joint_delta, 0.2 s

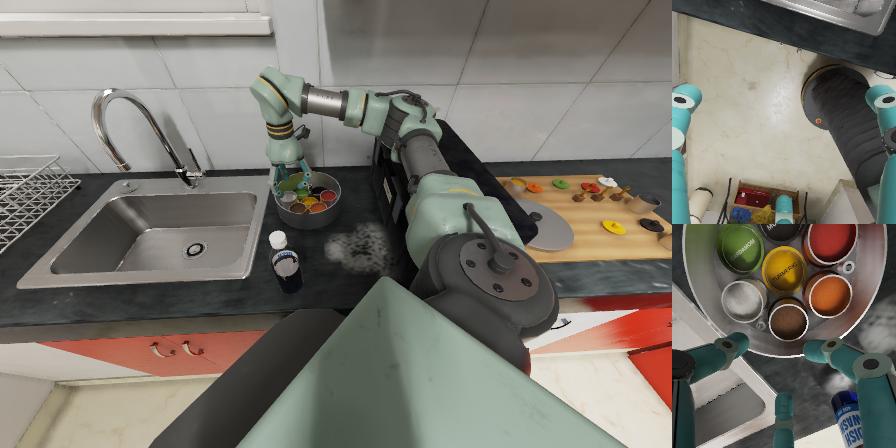R joints 90 55 -81 93 -132 122 16, 516 -352 146, 1 0 -100, -94 34 -1, 59, tips 0 -42 147, 24 14 147, -37 21 147. L joints 136 23 -113 63 -102 135 -103, 521 192 436, 0 0 -100, 0 -100 0, 142, tips 0 82 147, 71 -41 147, -71 -41 147. Torso joints 354. Base. Head -48 48. Camera 79 -60 547, 45 -50 -75, -74 -67 0

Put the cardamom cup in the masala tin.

R521526539651511576647501t500500500i500501500m500500500 L500500500499500500500500 B500500500
